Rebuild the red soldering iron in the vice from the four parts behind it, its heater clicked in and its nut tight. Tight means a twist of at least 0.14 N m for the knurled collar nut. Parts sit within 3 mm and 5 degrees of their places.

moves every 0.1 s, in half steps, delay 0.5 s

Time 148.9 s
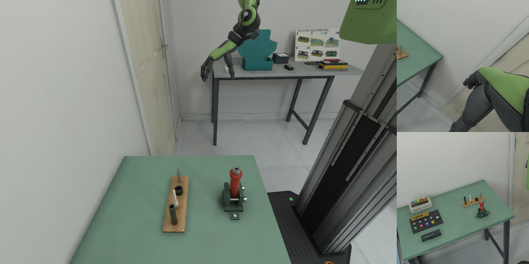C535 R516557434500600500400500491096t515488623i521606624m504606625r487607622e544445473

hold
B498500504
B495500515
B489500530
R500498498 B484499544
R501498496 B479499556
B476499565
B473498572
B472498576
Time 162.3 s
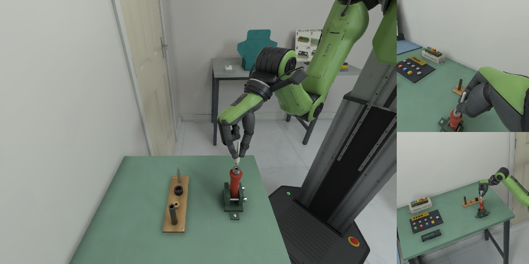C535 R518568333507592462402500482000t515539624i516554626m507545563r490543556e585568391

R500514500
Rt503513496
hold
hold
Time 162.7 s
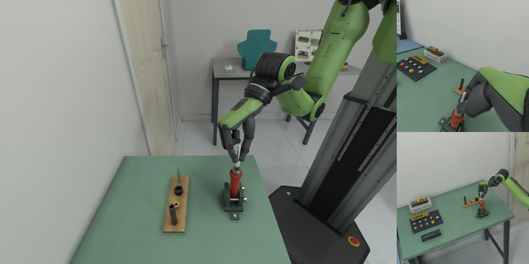C535 R518571332506593463402498479000t515539624i516554626m507545563r490543556e587569391

R500508500
R500514500
R500520500500500500500
R500524500
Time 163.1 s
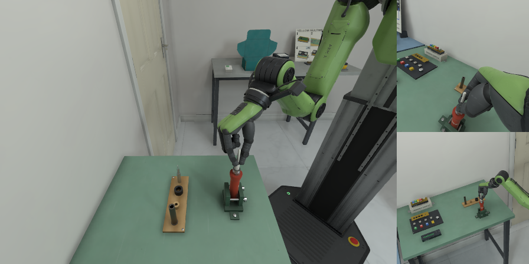C535 R518573332507593464402499478000t515539625i516554626m507545563r490543556e588569392

R500528500
R500530500
Rt500513495
hold
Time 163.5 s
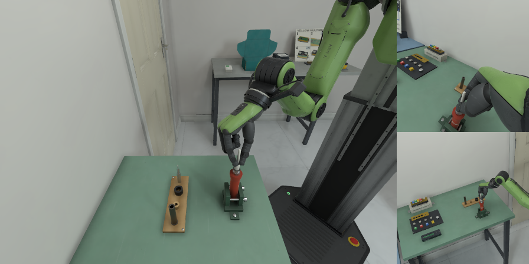C535 R518573331506593463402497479000t516539625i516554626m507545563r490543556e589570392

R500520500
R500512500
R500504500
R500498500
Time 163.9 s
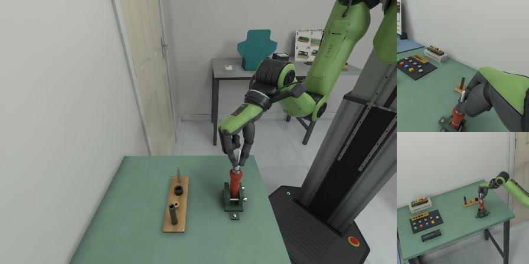C535 R518574331505592462402496479000t516539624i516554626m507545563r490543556e589570393

R500494500
R500492500
hold
hold
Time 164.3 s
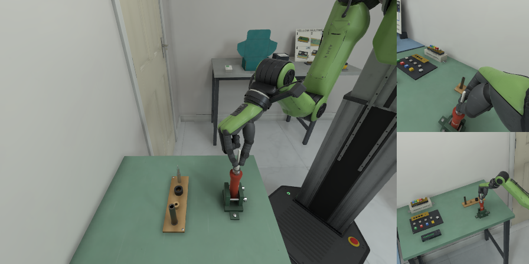C535 R518574331506593463402498478000t515539624i516554626m507545563r490543556e589570392

Rt501507498i501493498
Rt500501500i500501500
Rt500499500i500501500
Rt501498500i500503500
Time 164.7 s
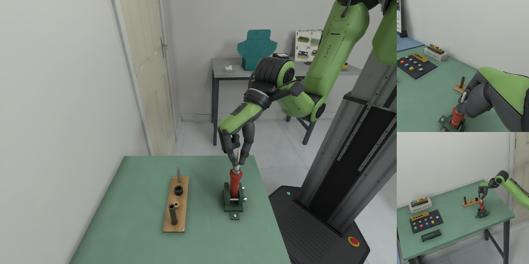C535 R518573331507593464402499478000t515539624i516554626m507545563r490543556e588570392

Rt500497500i499504500
Rt500492499i499509499m500500502r500499502
Rt500493500i499509500m500500504r500499505
Ri499506500m500499504r500499505
Rm500499507r500499506
Rm500500504r500499505
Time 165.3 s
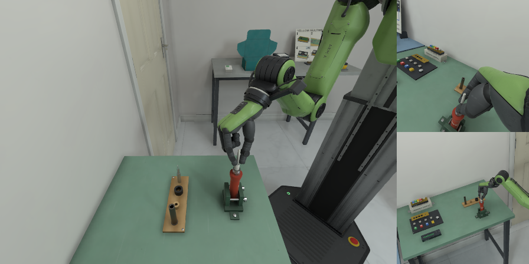C535 R518572331506593463402498478000t515536625i516556626m507545563r490543556e588569392

R500494503m499501504r500499504
R499482507500502500500m499500502
R496464515500506500500m500500502
R493448522500508500500m500500502r500500501
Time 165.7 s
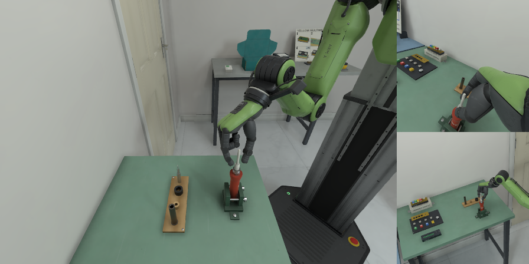C535 R518572332506593463402498478011t515529625i515565626m507544567r490542561e588569392

R482448529498516499500m500500502
R463460534496524499500
R447478538494530498500
R439494539491532498500
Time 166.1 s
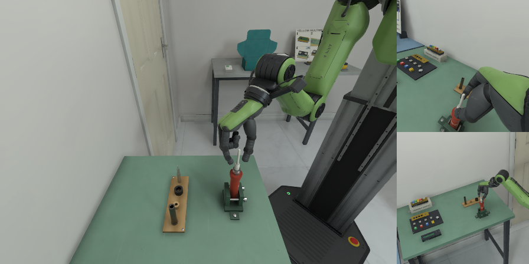C535 R518570333506593463402498480011t515528625i515565626m506544572r490540565e586569392

R436514539491532498500
R433532539490532500500
R435550538490528500500
R436566536490524503500
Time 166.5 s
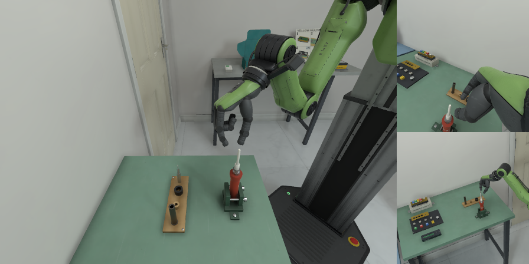C535 R512560339501592461400498493011t515528625i515565626m506544574r490540566e577566395

R440576534492520504500
R442580535492518504500
R446580529493514502500
R452580518495508503500
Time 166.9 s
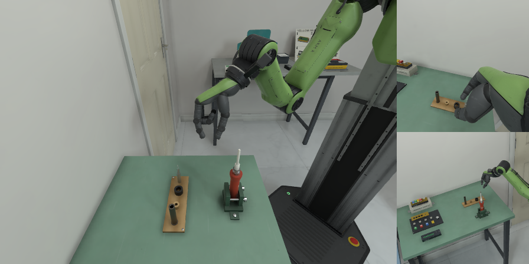C535 R498564346493589455401500516011t515528625i515565626m506544574r490540566e572565404

R463572502496502502500
R476562486499496502500
R486546479499494502500
R494534482500494500500
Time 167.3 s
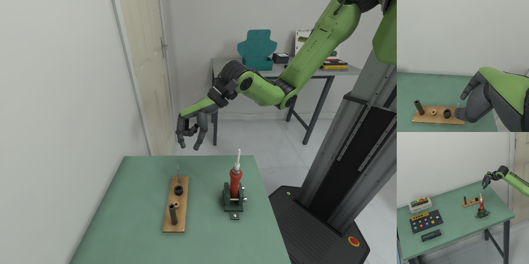C535 R485580352485586451405500530011t515528625i515565626m506544574r490540566e572565411

R497520488500496500500
R498508496
hold
hold
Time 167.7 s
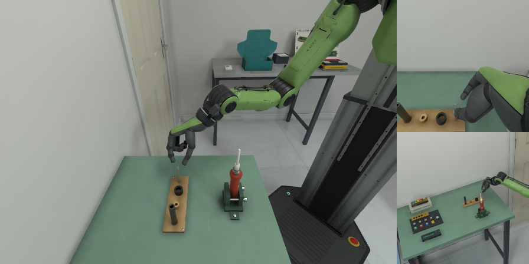C535 R479593352484585449405501531011t515528625i515565626m506544574r490540566e571565410

hold
R502500501
R503500502t500505500i500495500
Rt500506500i501494500
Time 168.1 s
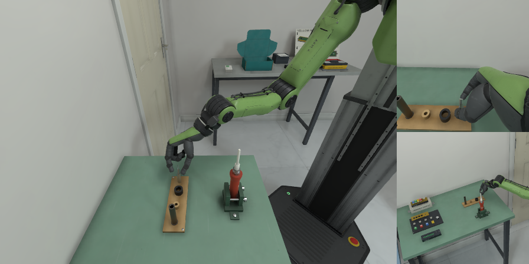C535 R478598349485585449404500528011t515528625i515565626m506544574r490540566e571565408

Rt500506500i501494500
Rt500505500i501494500
Rt500505500i500494500
Rt500505500i500494500
Rt500502499
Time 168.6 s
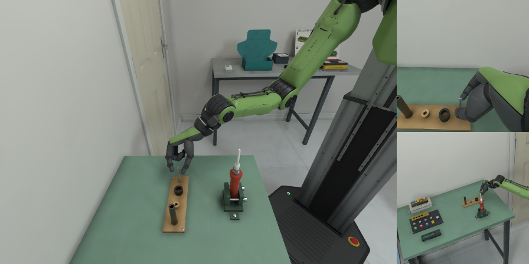C535 R478598350485585449404500528006t515532625i515562626m506544574r490540566e571565408

Rt500506498i501494498m500500499r500500499
Rt501510496i502490495m500500497r500500497
Ri501491496
R501496498t502511497i502490497m500500497r500500497
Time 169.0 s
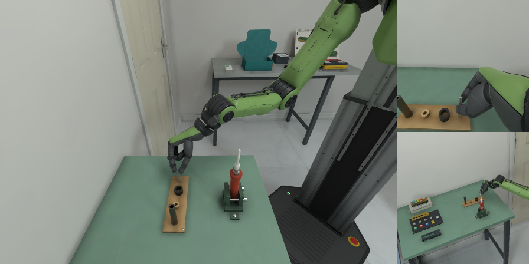C535 R478598350485585449404500528000t515537625i516556627m506544574r490540566e571565408

R501486498t501510497m500500497r500500497
R500472500m500500497
R501454498500502500500m500500497r500500497
R507438498
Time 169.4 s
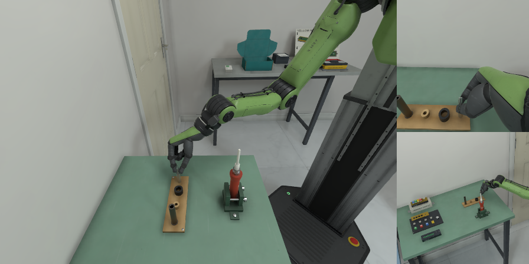C535 R478598350485585449404500528000t515537624i516555626m506544572r490540564e571565408

R519422492500500500500i501489496m500500497r500501497
R530412485500498500500
R536402480500496500500t502510497m500500497r500501498
R539398480500494500500
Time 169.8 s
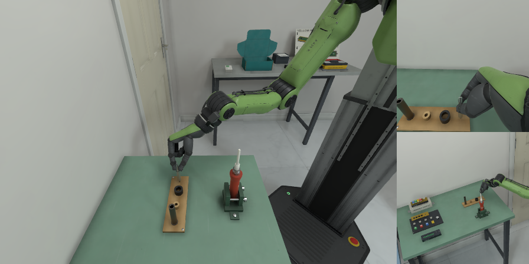C535 R478593350485585449404500529000t515538624i517555626m506544568r490540560e571565408

R542396479500494500500m500501498r500501499
R546400477500492500500
R556410471501488498500
R568422465501482498500
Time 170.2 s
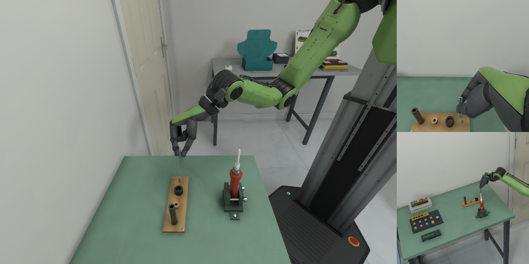C535 R484575347485585449404500528000t515538624i516555626m506544565r490542557e569564407

R579444461500478500500
R583468459500474500500
R577488461501474498500
R566500465501478498500
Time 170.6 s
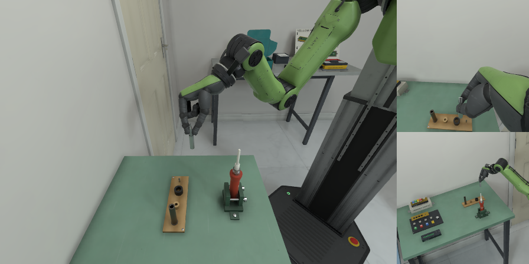C535 R494554343488585448403500522000t515537624i516555626m506545563r490542556e567562400

R549506473498484499500
R533506480498488499500
R517504491
hold
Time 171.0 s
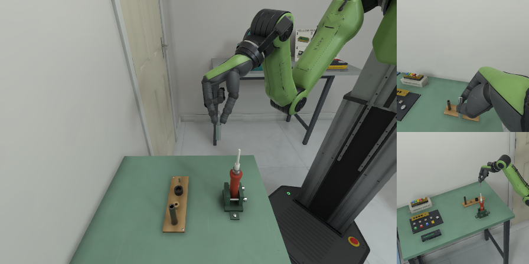C535 R508546337495585447400499508000t515537624i516555626m506545563r490542556e570562392

R501500498
hold
hold
hold
